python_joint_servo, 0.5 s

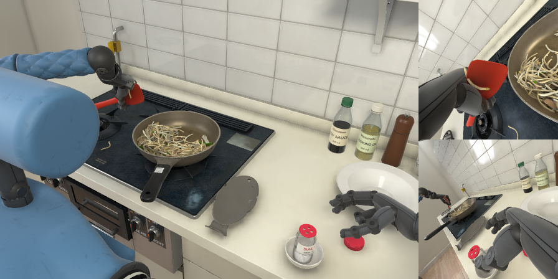R joints 119 69 -123 67 -8 80 158, 525 -388 983, -44 78 -43, 88 47 -5, 63, tips 17 7 123, 27 87 125, 6 86 125, -13 40 67. L joints 123 51 -100 102 66 -87 57, 614 322 1002, -5 24 -97, -98 -21 0, 0, tips 16 -45 122, 24 -51 125, 6 -47 124, -14 -43 56. Torso joints 243. Camera -61 -439 1523, 70 45 -55, 54 -84 0
right.servo_j([2.085, 1.197, -2.153, 1.171, -0.144, 1.393, 2.751])
right.gripper.move(0.063)
right.move_thumb(0.017, 0.007, 0.123)
right.move_index(0.027, 0.087, 0.125)
right.move_middle(0.006, 0.086, 0.125)
right.move_ring(-0.013, 0.040, 0.067)
left.servo_j([2.144, 0.882, -1.745, 1.772, 1.156, -1.519, 0.997])
left.gripper.move(0.000)
left.move_thumb(0.016, -0.045, 0.122)
left.move_index(0.024, -0.051, 0.125)
left.move_middle(0.006, -0.047, 0.124)
left.move_ring(-0.014, -0.043, 0.056)
torso.move(0.243)

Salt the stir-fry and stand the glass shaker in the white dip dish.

right.servo_j([2.095, 1.186, -2.145, 1.137, -0.145, 1.423, 2.767])
right.move_index(0.027, 0.086, 0.125)
right.move_middle(0.006, 0.086, 0.124)
left.move_thumb(0.021, -0.069, 0.110)
left.move_index(0.023, -0.033, 0.117)
left.move_middle(0.006, -0.035, 0.116)
left.move_ring(-0.013, -0.042, 0.057)
